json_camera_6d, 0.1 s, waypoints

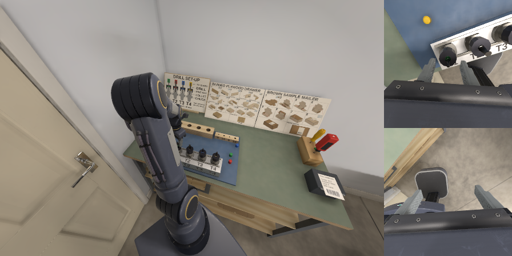R 503 323 243, 0 71 71, 59 57 -57, 110. L -87 81 746, 0 71 71, 73 48 -48, 51. Base. Head 54 45. Camera 1598, 0 -71 -71
{"right": {"position": [0.503, 0.323, 0.243], "rotation": [0.804, -0.418, 0.422, 0.594, 0.569, -0.569], "gripper": 0.110}, "left": {"position": [-0.087, 0.081, 0.746], "rotation": [0.684, -0.518, 0.514, 0.729, 0.484, -0.484], "gripper": 0.051}, "base": [0.000, 0.000, 0.000], "head": [0.934, 0.784]}

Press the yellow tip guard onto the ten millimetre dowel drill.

{"right": {"position": [0.503, 0.323, 0.243], "rotation": [0.804, -0.419, 0.421, 0.594, 0.569, -0.569], "gripper": 0.110}, "left": {"position": [-0.087, 0.060, 0.729], "rotation": [0.677, -0.523, 0.518, 0.736, 0.479, -0.478], "gripper": 0.051}, "base": [0.000, 0.000, -0.001], "head": [0.932, 0.783]}
